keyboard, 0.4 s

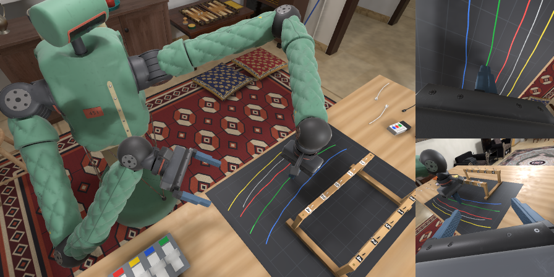R 3 551 318, 92 31 -23, -24 0 -97, 110. L 279 696 428, 0 100 0, -68 0 73, 0. Camera 1586, -1 76 65, 100 1 0

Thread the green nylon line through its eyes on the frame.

L> a19 r45 w50 k2 q13
